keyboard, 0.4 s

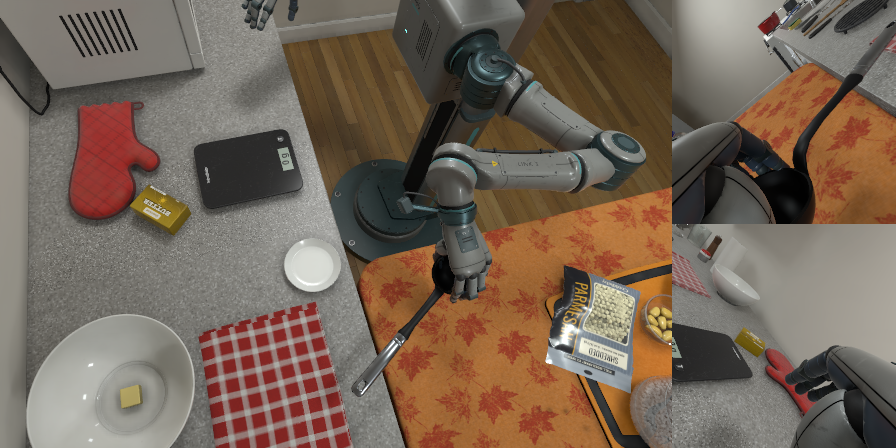R -82 677 810, -21 94 -27, -58 -35 -74, 93, tips 15 -10 122, 21 103 119, 4 105 123, -13 105 119, -28 102 98. L 271 767 251, 4 99 -15, -34 16 93, 55, tips 16 -14 121, 21 -84 123, 4 -84 123, -12 -81 119, -27 -81 107. Camera 849, 7 90 42, 100 -8 0

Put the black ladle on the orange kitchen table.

L> d57 f2 s10 q16 x15 thumb -2 0 0
